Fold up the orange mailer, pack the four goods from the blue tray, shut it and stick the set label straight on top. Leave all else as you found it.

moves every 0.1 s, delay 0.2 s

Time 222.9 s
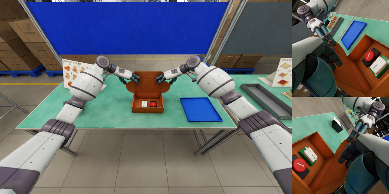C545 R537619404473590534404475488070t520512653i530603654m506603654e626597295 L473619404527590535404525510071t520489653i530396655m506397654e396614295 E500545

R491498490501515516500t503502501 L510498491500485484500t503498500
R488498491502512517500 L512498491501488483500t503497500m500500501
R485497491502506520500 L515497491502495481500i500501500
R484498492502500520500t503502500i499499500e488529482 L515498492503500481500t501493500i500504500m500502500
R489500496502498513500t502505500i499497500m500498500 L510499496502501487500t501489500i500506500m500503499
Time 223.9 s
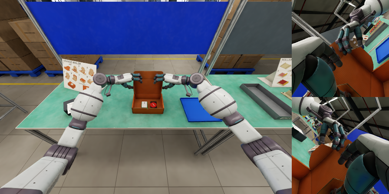C545 R528616398447573543422438507068t520513653i530600654m505602654e627614278 L482616398552573544422562491070t521487653i530397655m506397654e401632277 E500545

R519494496499497499500t502500500i500493500m500494500 L480500496499504501500t501499500i500505500m500505500
R538486492498495498500t501500500i500489500m500491500 L463500491498506502500
R545477491497495498500i500489500m500489500 L459504483497506504500i500505500m500505500
R540471493494498498500i500489500m500489500e523475499 L466512474497506507500i500505500m500505500
R528462498489507497500i500495500m500489500e527464503 L481521467497504510500i500505500m500505500
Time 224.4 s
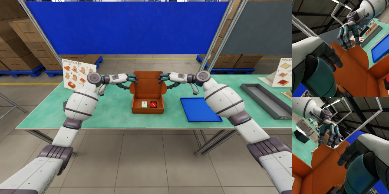C545 R540610395446575539420440504061t521511653i530592654m505594654e633610276 L470617394553576539419559495065t521487653i530402655m506402654e394629275 E500545

R515454504483516495500i500495500m500495500 L496527465497503513500t500490500i500505500m500502500
R503449507481521495500t500502500i500499500m501500500 L506532470496503518500t500498500i500501500m500501500
R494452510481522495500t500507500i500497500m500501500 L510534480495503522500t500496500
R483464513485523496500t500503500i500499500m500498500 L514536491495503524500t500496500i500499500
R473475517490525497500t500505500e486487526 L515535499495503525500t501489499i500507499m500503499
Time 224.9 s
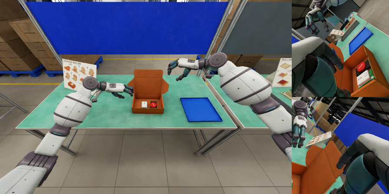C545 R548588397462588527422453542052t521513653i530584655m506586654e644587282 L467632378531590531406533497056t521483653i530407655m506406654e383626268 E500545

R463487519493527497500t500506500e473503531 L511524502497502518500t500499500i500501500m500501500
R455494521494528497500t500510500e463506538 L504508502499501507500t500499500i500499500
R449498521495528496500t500511500 Lm500499501
R447498522496528496500t500512500
R447499523497528496500t500506500
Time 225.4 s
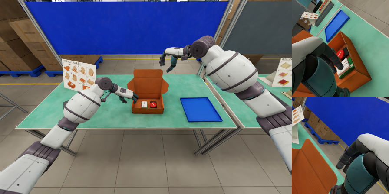C545 R529581406480594526451467581039t521524653i530584654m506583654e629584300 L470642378508596526400509499050t522478653i530407654m506407654e384622275 E500545

R450501522496527496500t500505500
R466501515498518496500t500503499i500497500m500499500 L501500500
R485501506500508498500t500501500i500499500m501500500
R498501500500502499500t500501500m501500500
Ri500501500m500501500
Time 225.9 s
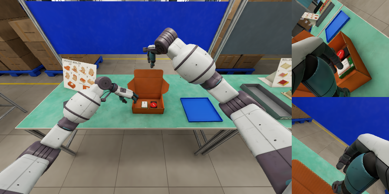C545 R510580415495597526482474595029t521533653i530582655m506583654e605584316 L470642377509596526400509499050t522478653i530407654m506407655e386622275 E500545

Ri500501500m499500500
hold
hold
R499501499
R499500499
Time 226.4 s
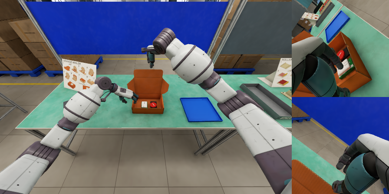C545 R510581415495597525482474595030t521532653i530583655m505583654e604584317 L470642377509596526400509499050t522478653i530407654m506407655e385622275 E500545

hold
R500500500
hold
R499503503 L500507502499500503500
R496509510 L503525505498501510500
R494516515500501500500 L505539508497501515500
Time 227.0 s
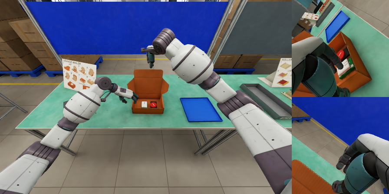C545 R509581415495597526482474595030t521532653i530583655m505583654e604584317 L470642378508596526400509499050t522478653i530407654m506407655e385622276 E500545

R493519518 L505544508496501515500
R493518518e491502503 L502539507497501511500
R492521517500501500500 L502534503499501505500
R492523510t502492502 L500526500
R495515494 L499513500
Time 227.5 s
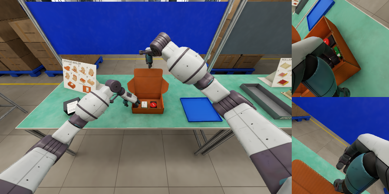C545 R506587423496597525483474595022t520541651i530583655m505583654e597585320 L470662381488597521401487501050t522478653i530407654m506407655e392623282 E500545

R499502479 L498507501
R501503472
R500503473 Li500499501
R499503474500500500500e512505492 L498507501
R498503474
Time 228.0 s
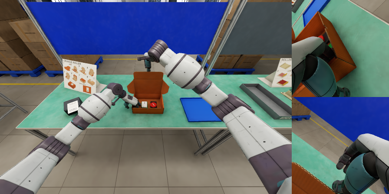C545 R505593416496596526484474595030t521533653i530583655m505583654e601591316 L471666381489597521401488502050t522478653i529408654m506407655e392624282 E500545

R499504473 Li501497501
R499507474
R500509475 Li501497501
R499511476
R499515478
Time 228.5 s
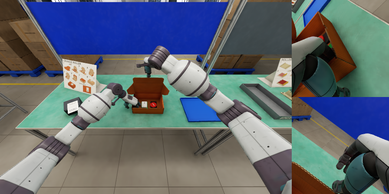C545 R504595401496596527484473595030t521533653i530583655m505583654e606595311 L471666381489597521401489502050t522478653i530408654m506407655e392624282 E500545

R499519482t500497500e508508490 Li500496502
R499525487
R499527496t500493501
R500526510498500499500t501491502
R500521524496500499500t501491502
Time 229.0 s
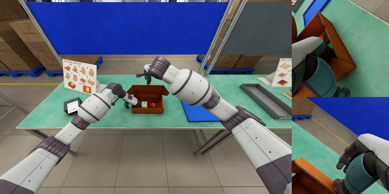C545 R504604391495596526484473595025t521538652i530583655m505583654e610600306 L471666381489597521401489502050t522478653i530408655m506407655e392624282 E500545

R500516532492500499500 Li501495500
R500513534488500498500
R500513534485500497500t499501500e478483522
R500516531485500497500t499503500e478484520 Li501495501
R500522523491500499500t498504500e485496510 Li501495501
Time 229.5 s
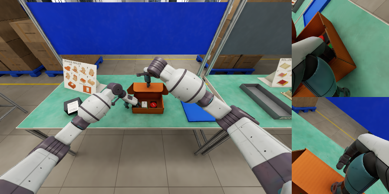C545 R504612402498599511483489598036t522527654i530583655m505583654e601596313 L471666381489597521401489502050t522478653i530407655m506407655e392624282 E500545

R501523515t499505500e494505500
R501516508t499505499
R501500502502500500500t500505499
R500485493504500500500t500505499
R500474486507500501500
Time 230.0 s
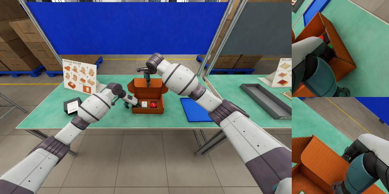C545 R504619408500600500483500599033t521530654i530584655m505583654e597596315 L471665381489597521401489502050t522478653i530407655m506407655e392624282 E500545

R500471478513500502500t500505499
R501473476514500502500i500496499 Li500495501
R501469482510500502500e515496495
R499470492505500501500t500501500i500498500 Li500494501
R498484499t500498500i500501500
